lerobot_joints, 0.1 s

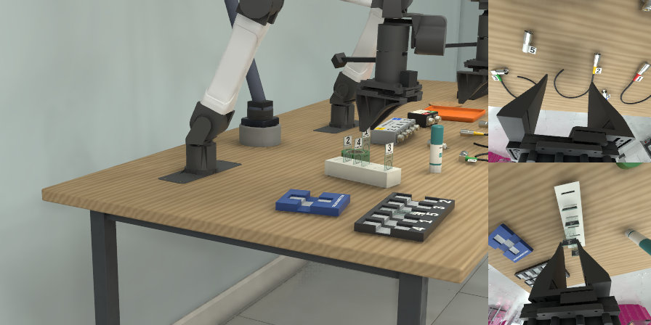R joints 18 24 77 80 90 25, 372 -180 114, -3 0 -100, 12 99 -1, 25. L joints 1 25 77 79 90 0, 397 294 111, 0 0 -100, 1 100 0, 75. Camera 1033 -1504 393, -57 79 -24, 81 58 0
{"right_j1.pos": 17.6, "right_j2.pos": 24.3, "right_j3.pos": 76.9, "right_j4.pos": 80.4, "right_j5.pos": 89.7, "right_j6.pos": 24.8, "right_grip.pos": 34, "left_j1.pos": 1.0, "left_j2.pos": 24.6, "left_j3.pos": 76.9, "left_j4.pos": 78.7, "left_j5.pos": 90.2, "left_j6.pos": 0.5, "left_grip.pos": 100}

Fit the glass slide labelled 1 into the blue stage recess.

{"right_j1.pos": 15.1, "right_j2.pos": 20.2, "right_j3.pos": 82.4, "right_j4.pos": 75.9, "right_j5.pos": 89.8, "right_j6.pos": 21.2, "right_grip.pos": 32, "left_j1.pos": 1.0, "left_j2.pos": 24.6, "left_j3.pos": 76.9, "left_j4.pos": 78.7, "left_j5.pos": 90.2, "left_j6.pos": 0.5, "left_grip.pos": 100}
